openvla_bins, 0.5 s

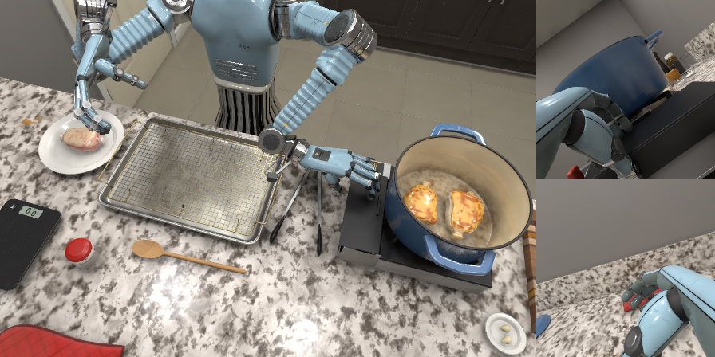R -315 -161 774, 76 58 29, -40 78 -48, 108, tips 16 23 126, 25 155 127, 7 155 127, -11 156 122, -28 156 103. L 215 36 911, 40 66 64, -84 -1 54, 75, tips 16 -43 128, 25 -136 128, 6 -135 128, -11 -136 122, -28 -139 106. Camera 880, 1 -53 -85

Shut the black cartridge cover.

128 128 128 128 128 128 255 128 128 128 128 128 128 128 128 128 128 128 128 128 128 128 132 133 132 128 128 128 179 128 128 128 128 128 128 128 128 128 128 128 128 128 128 128
